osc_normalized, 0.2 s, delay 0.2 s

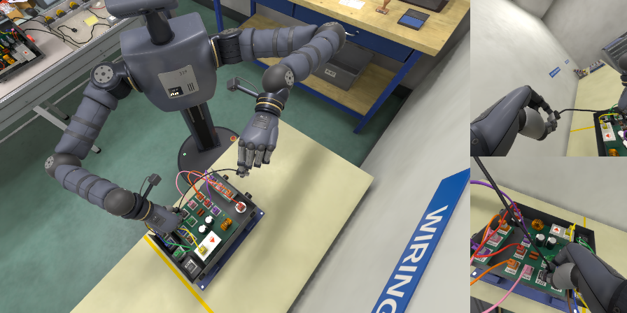R 545 -130 123, -31 21 -93, 87 45 -20, 0, tips 16 39 126, 17 51 125, 6 45 63, -10 43 56, -22 42 51. L 575 104 393, 50 -39 -78, -61 48 -63, 4, tips 16 -32 124, 16 -58 125, 7 -45 63, -11 -43 55, -22 -42 51. Base. Camera 762 62 862, -44 6 -90, 30 95 -8

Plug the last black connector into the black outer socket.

[0.005, 0.004, 0.047, 0.000, 0.000, 0.000, 1.00, 0.000, 0.000, 0.000, 0.002, -0.008, -0.004, 0.000, 0.000, 0.000, 0.000, 0.000, 0.000, 0.000, 0.000, 0.000, 0.000, 0.000, 0.000, 0.000, 0.000, 0.000, 1.00, 0.000, 0.000, 0.000, 0.000, 0.000, 0.000, 0.000, 0.000, 0.000, 0.000, 0.000, 0.000, 0.000, 0.000, 0.000, 0.000, 0.000, 0.000]
